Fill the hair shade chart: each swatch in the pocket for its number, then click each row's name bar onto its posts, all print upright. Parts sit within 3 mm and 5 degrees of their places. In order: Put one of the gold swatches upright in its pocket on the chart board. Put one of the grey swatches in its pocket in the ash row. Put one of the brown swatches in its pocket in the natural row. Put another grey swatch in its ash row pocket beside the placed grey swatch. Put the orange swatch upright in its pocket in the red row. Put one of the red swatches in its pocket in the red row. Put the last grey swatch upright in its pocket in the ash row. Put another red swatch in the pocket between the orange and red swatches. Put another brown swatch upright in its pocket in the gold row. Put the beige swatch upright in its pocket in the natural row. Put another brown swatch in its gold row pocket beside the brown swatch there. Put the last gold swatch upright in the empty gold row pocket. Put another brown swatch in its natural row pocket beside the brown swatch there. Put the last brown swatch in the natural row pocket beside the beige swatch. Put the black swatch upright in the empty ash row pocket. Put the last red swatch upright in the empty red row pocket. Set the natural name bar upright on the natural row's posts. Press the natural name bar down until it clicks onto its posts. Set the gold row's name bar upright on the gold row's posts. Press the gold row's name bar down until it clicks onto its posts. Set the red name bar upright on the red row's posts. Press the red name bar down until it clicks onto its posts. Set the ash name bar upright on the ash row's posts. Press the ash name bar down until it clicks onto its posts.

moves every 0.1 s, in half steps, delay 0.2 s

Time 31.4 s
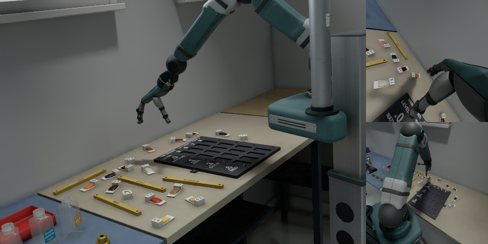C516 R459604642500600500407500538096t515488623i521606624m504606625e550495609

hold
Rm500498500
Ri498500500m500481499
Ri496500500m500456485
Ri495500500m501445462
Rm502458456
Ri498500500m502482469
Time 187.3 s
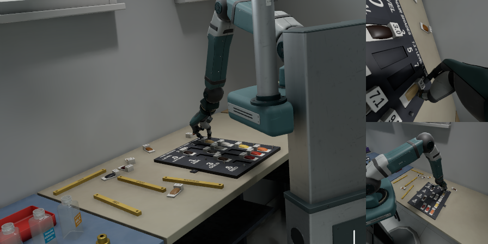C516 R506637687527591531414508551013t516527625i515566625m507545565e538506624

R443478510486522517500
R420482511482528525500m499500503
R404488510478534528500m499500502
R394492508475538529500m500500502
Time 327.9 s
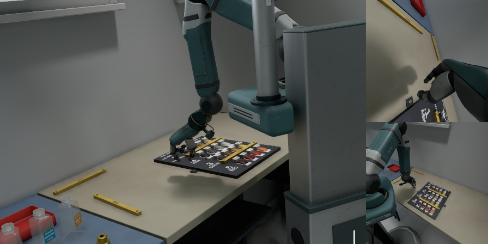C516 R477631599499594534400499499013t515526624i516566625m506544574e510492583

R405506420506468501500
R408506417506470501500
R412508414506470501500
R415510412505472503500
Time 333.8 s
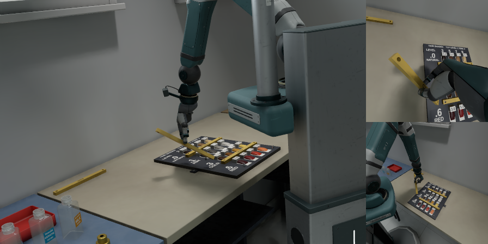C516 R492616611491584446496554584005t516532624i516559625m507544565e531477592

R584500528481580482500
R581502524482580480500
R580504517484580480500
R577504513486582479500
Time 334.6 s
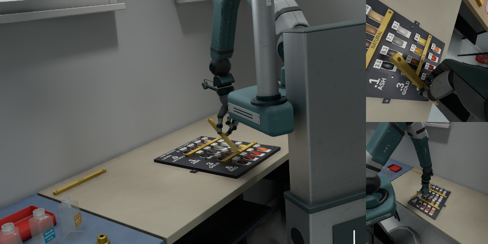C516 R529617622453581467586551504005t516532624i516559625m507544565e547477605

R561514501487576464500
R562516499488576463500
R558522498488570463500
R549528498487560464500
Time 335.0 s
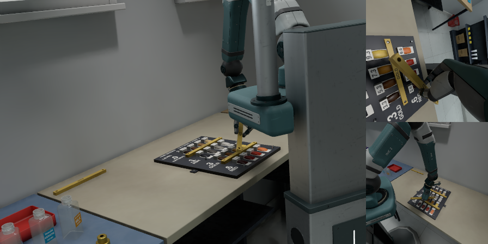C516 R544620623460590484582527449005t515532624i516560625m507544564e552481613

R535530497490546471500
R523532499494530480500
R511528498497518487500
R504516499
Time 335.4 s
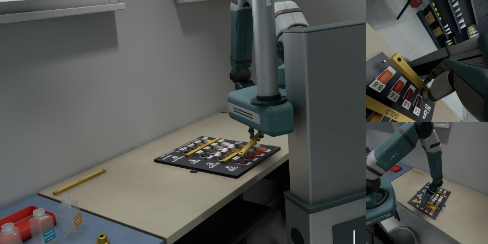C516 R553626623474596489563508423005t515532624i516560625m507544564e554490621

R500506500
hold
hold
hold
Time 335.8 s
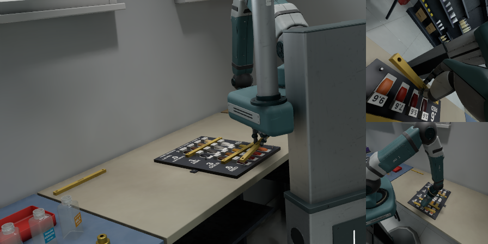C516 R554629623478597489559505420005t515532624i516560625m507544564e554492623

hold
R502510502495496503500
R502518502491494504500
R502516502493496503500
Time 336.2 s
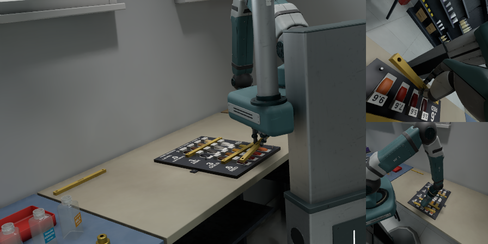C516 R554630623476596486561504421005t515532624i516560625m507544564e554493623

R500508502
hold
hold
hold
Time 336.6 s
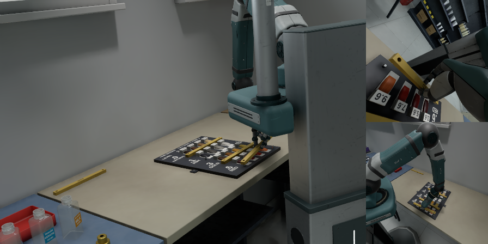C516 R554632623476596484562502421005t515532624i516560625m507544564e554496625

R500502500
hold
hold
R500500500
R500502500
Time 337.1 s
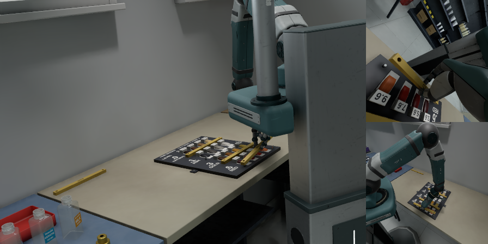C516 R554632623476596484562503421005t515532624i516560625m507544564e554496625

R500506500
R500506500
R500506500
R500506498
R500508498
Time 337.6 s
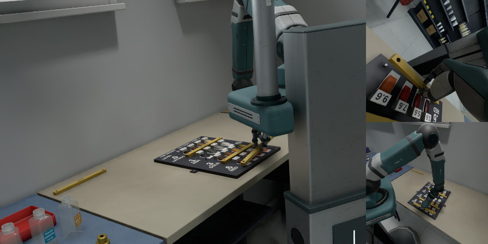C516 R554634623476596484562503421005t515532624i516560625m507544564e554497626

R500512500498500500500t501506499
R502514502496500499500
R502514502496500499500
R502514502496500499500
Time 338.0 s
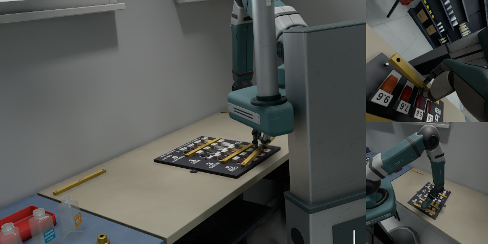C516 R554636623476596483562502421005t516532624i516559625m507544564e554500627

hold
R500502502
hold
hold
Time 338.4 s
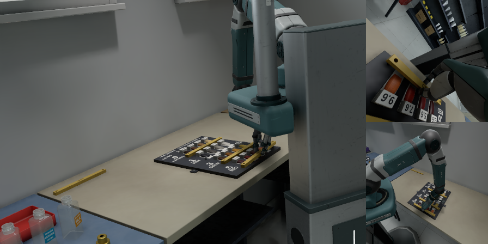C516 R554638624477595481562499421005t516532624i516559625m507544564e553503629

R500500498503498503500
R500502498505498503500
hold
hold
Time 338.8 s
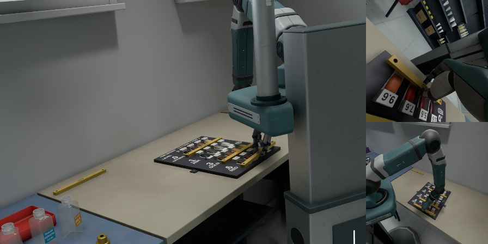C516 R554638624476595482562502422005t516532624i516559625m507544564e554502628

R500504500
hold
R502502500
hold
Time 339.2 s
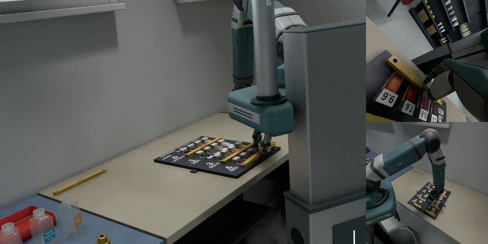C516 R554639624475595483562502422005t516532624i516559625m507544564e554502628

R500502500498500500500
hold
R500500500500500500500
hold
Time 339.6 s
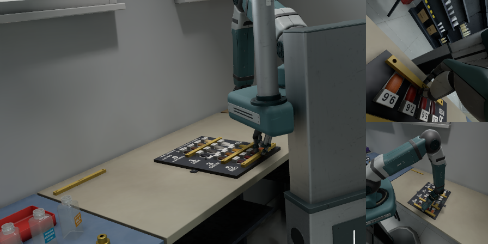C516 R554639624475595482562501422005t516532624i516559625m507544564e554503629

Rt500505498i501496499
Rt500502500i500499500
Rt500499500i500501500
Rt500496500i499503500
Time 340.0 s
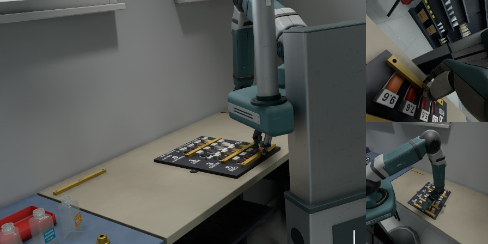C516 R554639624475595483562502422005t516531624i516560626m507544564e554503629

hold
Ri500502500
Ri500502500m500499503
Ri500502500m500499505
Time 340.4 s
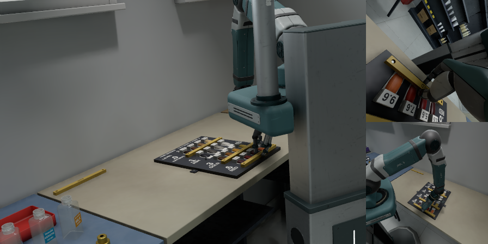C516 R554639624475595483562502422010t516528624i515563626m507544565e554503629

R500498500t499500500m500500504
R500492500m500500502
R500486498m500500502
R499484494
R498484491m499500502
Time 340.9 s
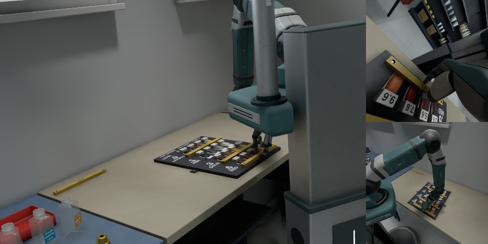C516 R554638623475595483562502422011t515528624i515565626m507543569e554501628

R497490493m499500502
R498496498500500500500m500500502
R500500500m500500502
Rt500505500i500494500m500501503
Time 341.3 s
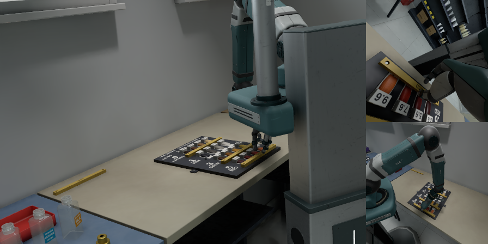C516 R554635622476595483563502422011t515528624i515565626m506543571e553499627

hold
Ri500494500
Rt500504500i501494500
Rt500504500i501494500
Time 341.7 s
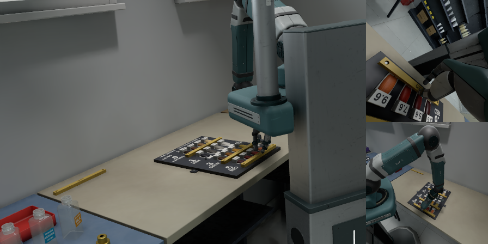C516 R554636622476595483563502422004t515533624i516559626m506544574e553499627

Rt500504500i501494500
Rt500504500i501494499
Rt500504500
Rt500504500
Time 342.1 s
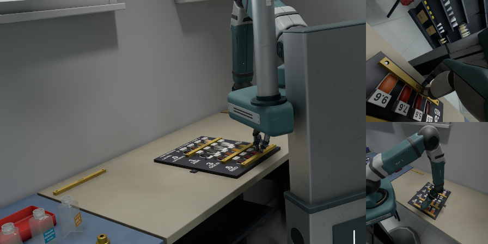C516 R554636622476595483563502422000t515537624i517553626m506544574e553499627

Rt500504500
Rt500504500
R500502500t500504499i500496499m500500499
R500504500t500504498i500495498m500500497
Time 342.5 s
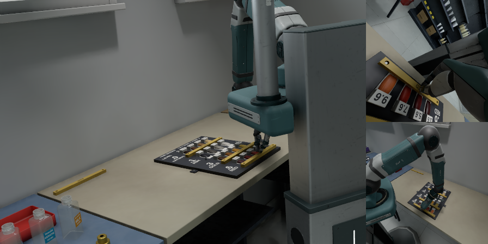C516 R554636622476595483563502422000t515540625i517552626m506544574e553499627

R500508500t500504498i501494498
R500512500m500500497
R500514500m500500497
R500516498t501506498i501493498
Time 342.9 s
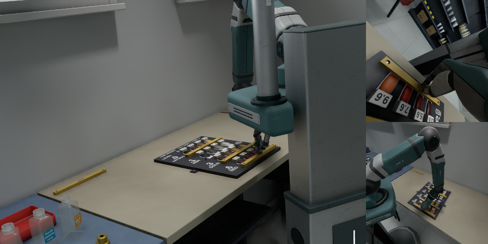C516 R554637622476595483563502422000t514540624i517551625m506544571e553500627

R500520498t502511497i502488496m500500497
R498522498t503513496i503486495m500500497
Rm500500497
R497522495t503508498i500491497m500500497
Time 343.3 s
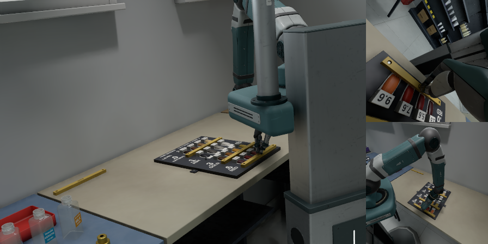C516 R555638623475595483562503422000t513541624i520549625m506544567e554501628

Rt503507498i497494497m500500499
Ri498493497
R495520495i500493498m500500501
R495512493
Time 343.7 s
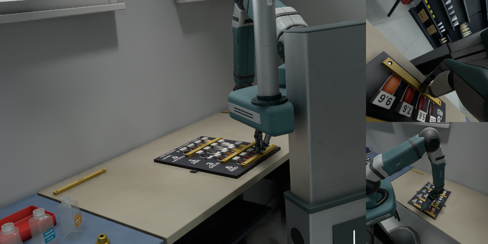C516 R555638623475595484562503422000t511541624i517551625m506544566e554501628

R495502493
R497492495t503505499i500496499m500500502
R496480499500498500500t503505499i500497499m500500503
R485476503503488507500t503501500i500502501m500500503
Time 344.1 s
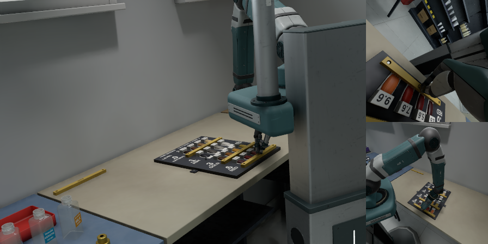C516 R554637622476595483563502422000t512540624i517549625m506544567e553500627

R471480510507476516500t503493501i499510501m500500505
R455486519511462523500t503488500i498518501m500500505
R439488526516450530500t502488500i498515500m500500504
R424492531519440535500i499509498
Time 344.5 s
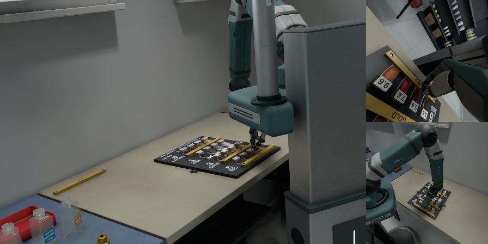C516 R546632625466593483577517438004t515533625i516561627m506544573e550495623

R413494534521432537500
R404496537523428536500t500499500
R399498533523428534500
R393500530522428531500
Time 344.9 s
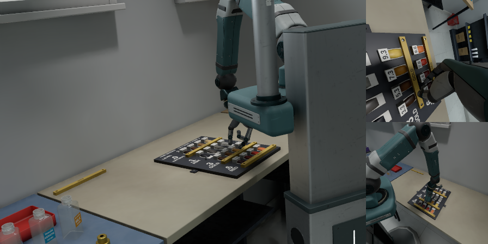C516 R525631632453585475588546488012t515527624i515566625m506544574e542491616

R388500527523428527500
R385500522523428525500
R382500517522430523500
R379500511522432521500
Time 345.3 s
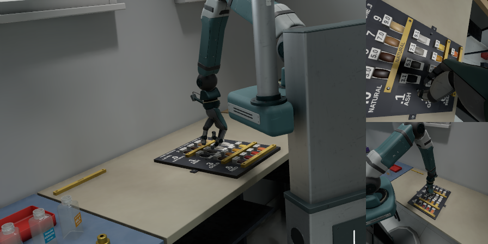C516 R503630636453580464572559536013t515527624i515566625m506544574e532492611

R378502506522436519500
R377502500523438517500
R377502494523440517500
R376502487523442517500
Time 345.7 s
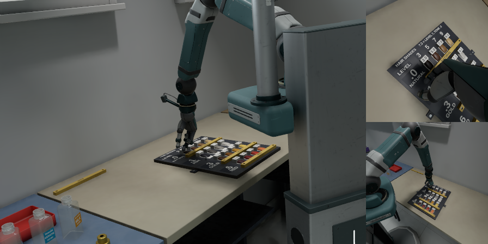C516 R476631637463581455535558574013t515527624i515566625m506544574e522497606

R377502484523446515500
R378504478523448515500
R379504474524448513500
R380504470524450513500
